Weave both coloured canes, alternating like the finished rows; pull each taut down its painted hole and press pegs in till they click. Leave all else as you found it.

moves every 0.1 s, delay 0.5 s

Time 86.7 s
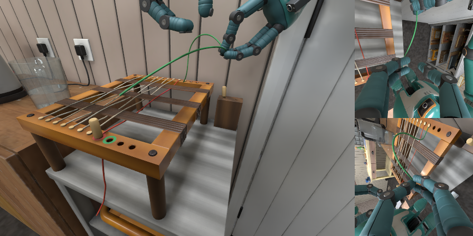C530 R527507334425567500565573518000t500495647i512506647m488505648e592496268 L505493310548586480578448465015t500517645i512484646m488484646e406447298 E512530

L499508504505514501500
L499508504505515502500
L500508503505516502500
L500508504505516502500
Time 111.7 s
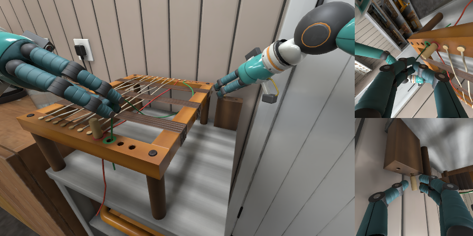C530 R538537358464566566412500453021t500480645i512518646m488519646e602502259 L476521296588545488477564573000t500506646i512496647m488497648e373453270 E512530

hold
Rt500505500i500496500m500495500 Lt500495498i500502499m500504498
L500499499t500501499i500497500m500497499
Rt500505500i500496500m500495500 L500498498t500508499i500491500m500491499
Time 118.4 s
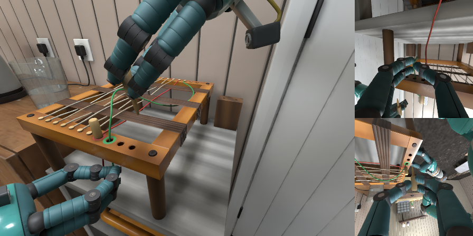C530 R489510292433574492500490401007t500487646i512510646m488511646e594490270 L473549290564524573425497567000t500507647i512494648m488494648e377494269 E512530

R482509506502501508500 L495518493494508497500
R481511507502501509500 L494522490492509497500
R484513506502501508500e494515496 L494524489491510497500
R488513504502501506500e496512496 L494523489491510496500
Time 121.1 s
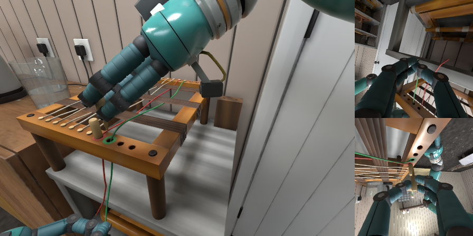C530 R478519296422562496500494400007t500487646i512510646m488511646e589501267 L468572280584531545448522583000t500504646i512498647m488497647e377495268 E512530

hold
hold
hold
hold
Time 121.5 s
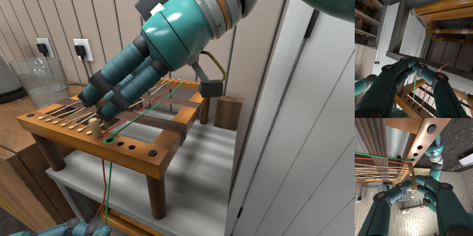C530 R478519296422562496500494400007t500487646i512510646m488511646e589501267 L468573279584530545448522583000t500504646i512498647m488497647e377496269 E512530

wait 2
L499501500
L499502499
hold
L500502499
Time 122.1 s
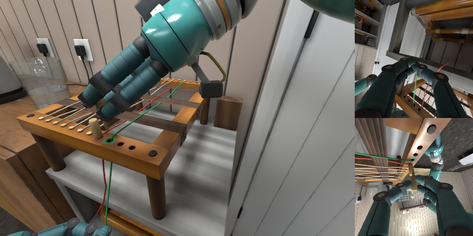C530 R478519296422562496500494400007t500487646i512510646m488511646e589501267 L468572279584531545448522583000t500504646i512498647m488497647e377496268 E512530

hold
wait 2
R500501500 L499502499
R500503499
R500505499501500499500 L499502498
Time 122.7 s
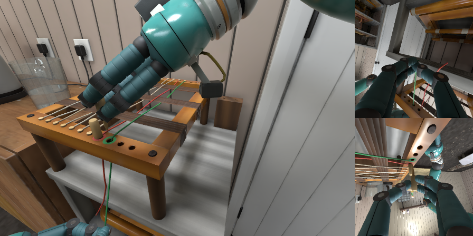C530 R478519296422562496500494400007t500487646i512510646m488511646e589502267 L468573279584530545448522583000t500504646i512498647m488497647e377496268 E512530

R500507499t500505498i500498500
R500507499501500499500
R500508499
R500506500
R500506501
R500504500
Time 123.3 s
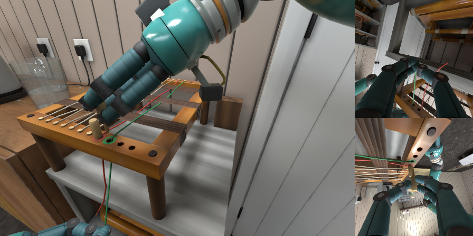C530 R478520295422563496500495400007t500487646i512510646m488511646e589502267 L468573279584530545448522583000t500504646i512498647m488497647e377496268 E512530

R500503500
hold
hold
hold
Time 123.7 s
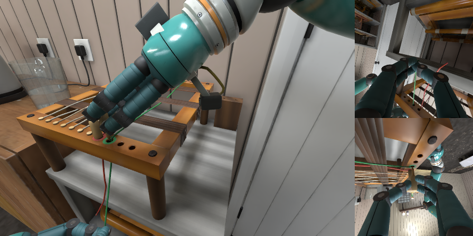C530 R478523295423563497500495400007t500487646i512510647m488511646e589503266 L468573279584530545448522583000t500504646i512498647m488497647e377496268 E512530

R499502500t500510496i500493497m500491496
R499505500t500517491i500487494m500486493
R500507500t500522488i500484492m500482491
R500508500
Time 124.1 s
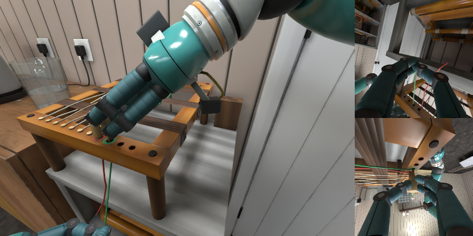C530 R478524295422563497500495400007t500487646i512510647m488511646e589504266 L468573279584530545448522583000t500504646i512498647m488497647e377496268 E512530

R500509500m500483492
R499508500
R500509500
R500511500
R500513500
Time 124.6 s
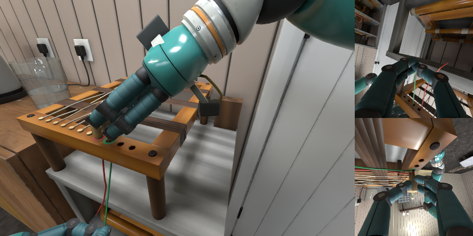C530 R478526295422563497500495400004t500489645i512509646m488510645e589505265 L468573279584530545448522583000t500504646i512498647m488497647e377496268 E512530

R499514499i500484493m500484493
R499515499
R499516499
hold
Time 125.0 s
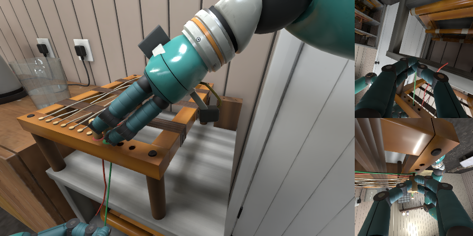C530 R478528295422562497500496400003t500490644i512509645m488510645e589506264 L468573279584530545448522583000t500504646i512498647m488497647e377496268 E512530

R499516499
R499517499
hold
hold
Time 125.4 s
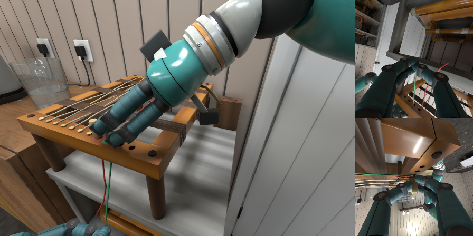C530 R478528295421562497500496400003t500490644i512510645m488510645e589507264 L468573279584530545448522583000t500504646i512498647m488497647e377496268 E512530

hold
R499515500
hold
hold
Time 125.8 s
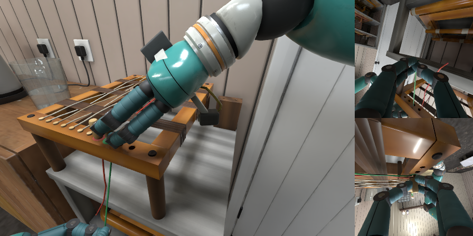C530 R478529295421562497501496400003t500490643i512510645m488510645e589507264 L468573279584530545448522583000t500504646i512498647m488497647e377496268 E512530

R499513500t500510496i500492498m500492497 Lt500491495i500506496m500506496
R500511499t500501500i500499500m500499500 Lt500503498i500494499m500495499
R501507498t500499500i500501500m500501500 L499501499t500517500i500484500m500483500
R502503498t500498500i500503501m500503500 Lt500522500i500483500m500479500
R502501498500500499500t500497500i500505501m500504500 L499498499t500520500i500479500m500481500
R502500498t500492500i500511502m500509500 L496496498t500510500i500487500m500490500
R501498499t500487500i500517502m500513500 L490494494t500503500i500493500m500497500
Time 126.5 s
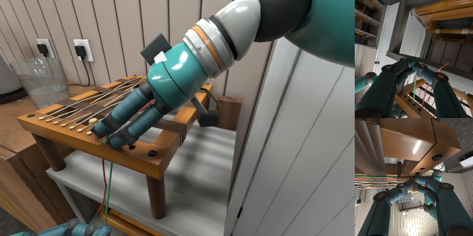C530 R478529295422562497500496400004t500489644i512510644m488511646e589507264 L468573280584530545448522583000t500504645i512498646m488496646e377496268 E512530

R500495500t500490501i500517502m500510500 L483492490
R500489499i500508501 L478490486
R501484498500500498500i500501500 L477489484
R504481497501500495500t500499500i500498500 L479490484
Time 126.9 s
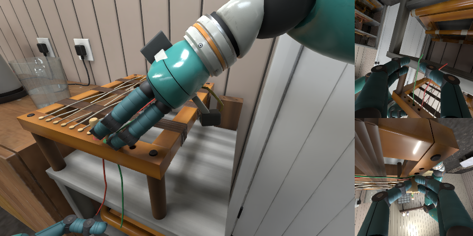C530 R479529295422563497500495400010t500486644i512512644m488514646e590506264 L467572279584531545448522583031t500525645i512479646m488476646e376495268 E512530

R506479494501500491500t500499500i500498500 L483493485
R508480490501500486500 L489496489
R509482487501499483500 L495498494
R510484487501499482500
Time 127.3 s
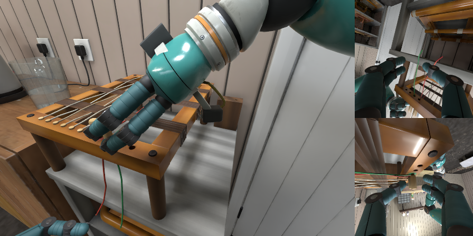C530 R479525294423563497500496400034t500475645i512527647m488525646e590504265 L459569274584531545448522583035t500527645i512475646m488475646e371489264 E512530

R511484488501500482500
R511484488501500483500
R510486488501499484500
R507490491501499488500
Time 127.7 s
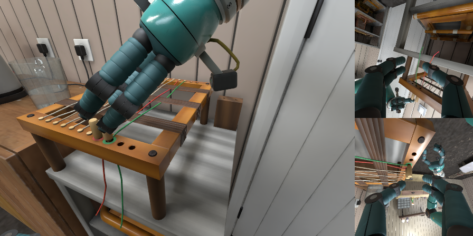C530 R482516290436577498500498400034t500474645i512525646m488525646e589491272 L453565268584531545448522583035t500527645i512475646m488475646e369485261 E512530

R504494495500500493500
R502497498499500496500
hold
R500500500
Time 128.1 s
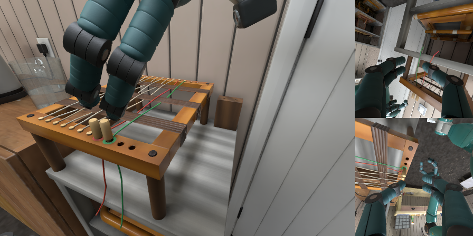C530 R488509285457590500499500400034t500474645i512525646m488525646e584477278 L453565268584531545448522583035t500527645i512475646m488475646e369485261 E512530

hold
hold
R497502502500500499500t500504500i500495500m500496500
R493505505501500497500
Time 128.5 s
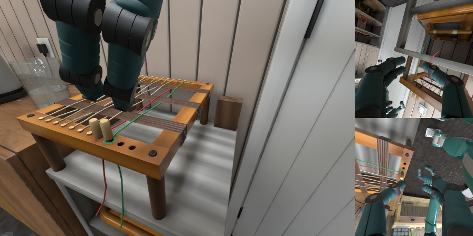C530 R489507284464593500500500400034t500474645i512525646m488525646e582473279 L453566268584531545448522583035t500527645i512475646m488475646e369485261 E512530

R487508510501500494500t500504500i500495500m500496500
R482511515500500492500t500504500i500495500m500496500
R479513517500500491500t500504500i500495500m500496500
R480514516500500491500t500504500i500495500m500496500
R484514513501500493500t500504500i500495500m500496500
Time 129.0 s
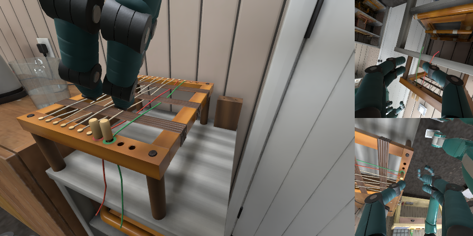C530 R488508284465594500500500400031t500476645i512523647m488524646e580472280 L453565268584531545448522583035t500527645i512475646m488475646e369486261 E512530

R489513510501500495500t500504500i500495500m500496500
R494512505t500504500i500495500m500496500
R498511501500500499500t500504500i500495500m500496500
R500508500t500504500i500495500m500496500
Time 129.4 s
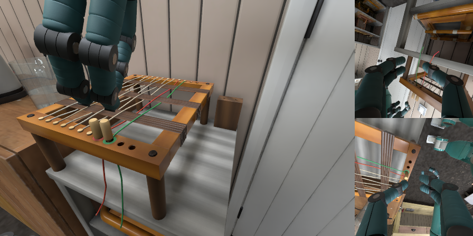C530 R481513290476597500500500400020t500481645i512517647m488519646e566470283 L453566268584531545448522583035t500527645i512475646m488475646e369486261 E512530

R500505500t500504500i500495500m500496500
R500503500t500504500i500495500m500496500
Rt500504500i500496500m500496500
Rt500504500m500496500
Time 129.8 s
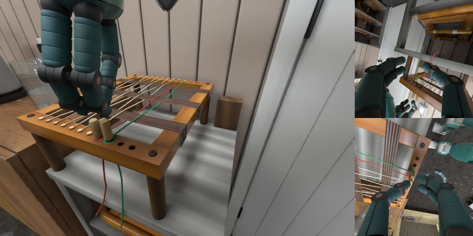C530 R477518294483598500500500400011t500486645i512512647m488515646e560471284 L453566268584531545448522583035t500527645i512475646m488475646e369486261 E512530

Rt500504500m500496500
Rt500499500m500501500
R500503500t500504498i500496498m500497499
R500506500t500509495i500492496m500493497
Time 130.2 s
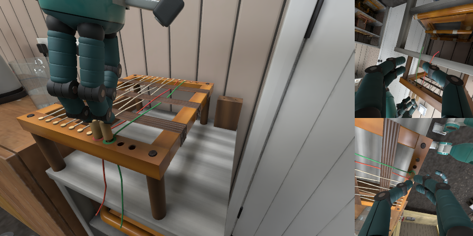C530 R477520294483599500500500400000t500491645i512505647m488509646e560472283 L453566268584531545448522583035t500527645i512475646m488475646e369486261 E512530

R500507500t500515493i500488494m500489495
R500507500t500513493m500490495
R500510499t500512494
R500511499m500492496
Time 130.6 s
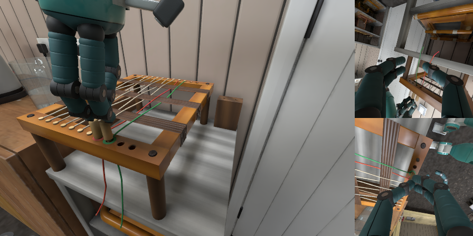C530 R477520294483598501500500400000t500493645i512505647m488507646e560472283 L453566268584531545448522583035t500527645i512475646m488475646e369486261 E512530

R500512498t500509495
R500514497i500490495
R500515497m500493497
R500515496t500508496
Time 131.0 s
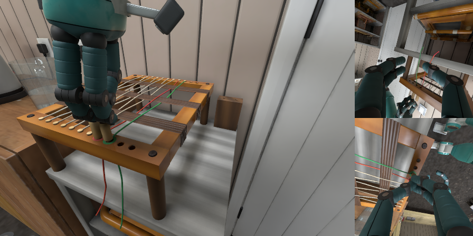C530 R477522294482598501500501400000t500498642i512502646m488504645e560473283 L453566268584531545448522583035t500527645i512475646m488475646e369486261 E512530

R500515495i500491496
R500516495t500507497i500492496
hold
Ri500491496
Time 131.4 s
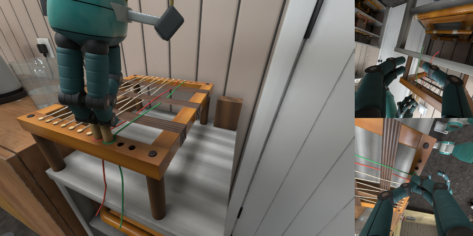C530 R476523295482598502500502400000t500499641i512502645m488503645e561473283 L453566268584531545448522583035t500527645i512475646m488475646e369486261 E512530

Rt500504500i500493497m500496498
Rt500500503i500496499m500499500
Rt500498504i500498500m500501501
Rt500499503m500499500
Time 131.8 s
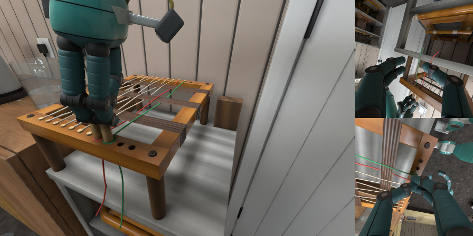C530 R476523295482598502499502400000t500500639i512501645m488503645e561474283 L453566268584531545448522583035t500527645i512475646m488475646e369486261 E512530

hold
R500514495t500494504i500503500m500503500
R500511496t500483505i500513501m500513501
R500505497t500480505i500522501m500514501
R500498499t500477505m500517501
R499487502t500480503i500513500
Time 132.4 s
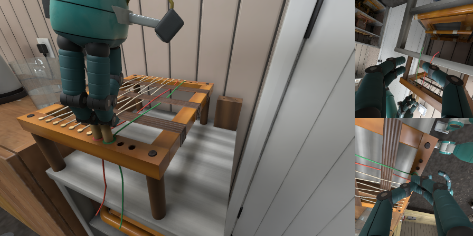C530 R476523295482598502499502400000t500499640i512502646m488505645e560474283 L453566268584531545448522583035t500527645i512475646m488475646e369486261 E512530

R501478501500500501500t500491501
R505477497500500502500t500498500
R510477493500500504500
R515478489499500507500
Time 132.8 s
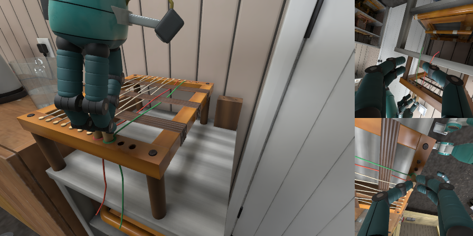C530 R477523295483599501500501400021t500481645i512519647m488518646e560474284 L453566268584531545448522583035t500527645i512475646m488475646e369485261 E512530

R519480485499500510500
R520482484499500510500
R519485484499500509500
R514489489500500506500
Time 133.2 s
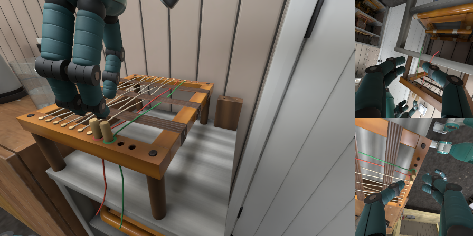C530 R479512293478598501500501400035t500473645i512525646m488525647e563469283 L453565268584530545448522583035t500527645i512475646m488475646e369485261 E512530

R509493493500500504500
R504497497
R501500498
R500500500
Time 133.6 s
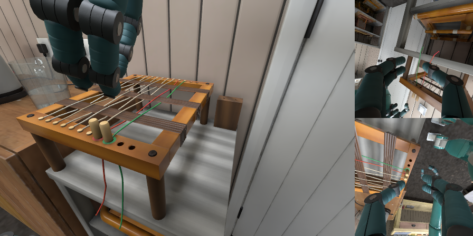C530 R487505286465594500500500400035t500473645i512525646m488525647e577471281 L453565268584531545448522583035t500527645i512475646m488475646e369485261 E512530

R500500500
hold
hold
hold
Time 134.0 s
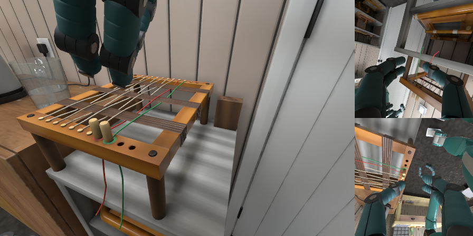C530 R489503285463593501500500400035t500473645i512525646m488525647e582471280 L453565268584531545448522583035t500527645i512475646m488475646e369485261 E512530

hold
hold
hold
hold
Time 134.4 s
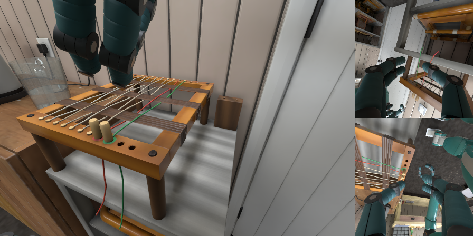C530 R489503285463593500500500400035t500473645i512525646m488525647e582471280 L453566268584531545448522583035t500527645i512475646m488475646e369485261 E512530

hold
hold
hold
hold
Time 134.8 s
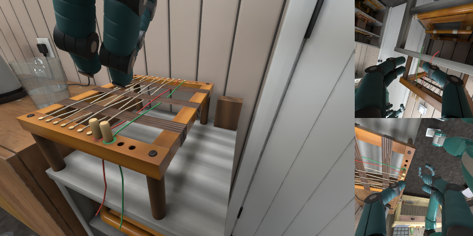C530 R489503285463593500500500400035t500473645i512525646m488525647e581471280 L453566268584531545448522583035t500527645i512475646m488475646e369485261 E512530

done
